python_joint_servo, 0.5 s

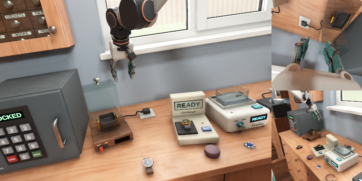R joints -32 44 121 -10 67 26, 749 398 280, 42 7 -90, -14 99 1, 59. Torso joints 280. Camera 19 419 480, 93 -9 -37, -14 -98 -13
arm.servo_j([-0.554, 0.761, 2.113, -0.178, 1.161, 0.452])
arm.gripper.move(0.059)
torso.move(0.280)

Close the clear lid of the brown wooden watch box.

arm.servo_j([-0.619, 0.951, 1.920, -0.232, 1.089, 0.480])
